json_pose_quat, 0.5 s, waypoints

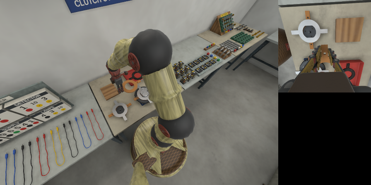R 516 33 180, 0 1 -100, 100 0 0, 26. Camera 35 154 880, 44 -30 -85, -55 -83 0
{"arm": {"position": [0.516, 0.033, 0.180], "rotation": [0.003, -0.709, -0.705, -0.003], "gripper": 0.026}}

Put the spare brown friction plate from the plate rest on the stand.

{"arm": {"position": [0.418, -0.069, 0.170], "rotation": [0.002, -0.709, -0.705, 0.003], "gripper": 0.018}}
